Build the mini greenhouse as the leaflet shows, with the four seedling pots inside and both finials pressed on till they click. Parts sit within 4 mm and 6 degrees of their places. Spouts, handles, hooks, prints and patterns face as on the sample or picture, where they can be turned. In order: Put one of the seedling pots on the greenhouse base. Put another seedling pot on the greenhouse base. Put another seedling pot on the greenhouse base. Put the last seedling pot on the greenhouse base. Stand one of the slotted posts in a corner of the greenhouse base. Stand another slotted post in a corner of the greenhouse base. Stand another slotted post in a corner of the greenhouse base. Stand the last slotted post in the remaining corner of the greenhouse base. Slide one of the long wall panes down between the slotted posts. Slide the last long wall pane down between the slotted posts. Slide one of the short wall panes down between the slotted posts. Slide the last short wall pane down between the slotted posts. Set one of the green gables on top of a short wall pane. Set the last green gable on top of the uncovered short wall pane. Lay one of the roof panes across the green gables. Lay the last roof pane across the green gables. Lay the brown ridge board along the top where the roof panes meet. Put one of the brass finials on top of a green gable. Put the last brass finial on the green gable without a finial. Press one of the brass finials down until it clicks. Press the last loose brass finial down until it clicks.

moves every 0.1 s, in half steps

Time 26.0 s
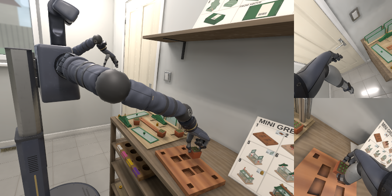C515 R568601397501600500595499532023t515521624i515573625m506545563r490543556l478542551e481523350 L431526567500600500420500439096t515512623i521394624m504394625r487393622l472396602e344510583

R510518434500484500500
R506520459499490497500
R503514484
hold
hold
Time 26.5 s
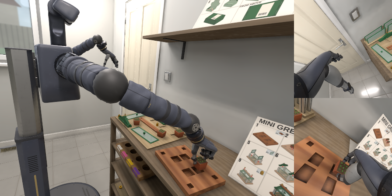C515 R570605386502600500592498540023t515521624i515573625m506545563r490543556l478542551e480523350 L431526567500600500420500439096t515512623i521394624m504394625r487393622l472396602e344510583

hold
hold
hold
R498502499t500514497
R497506501
R496510500
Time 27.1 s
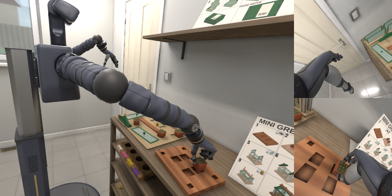C515 R569606386502600500592499540023t515521624i515573625m506545563r490543556l478542551e480523350 L431526567500600500420500439096t515512623i521394624m504394625r487393622l472396602e344510583

R496510500
R497510501
R497510501
R498510499
R500510500
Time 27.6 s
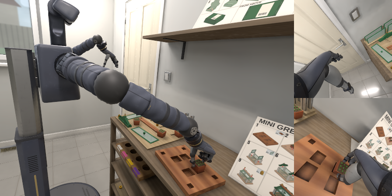C515 R569609386502600500592499540023t515521624i515573625m506545563r490543556l478542551e481524350 L431526567500600500420500439096t515512623i521394624m504394625r487393622l472396602e344510583

R499508502
R499506502497500501500
R499504502
R499502502496498498500
R499502502496498498500
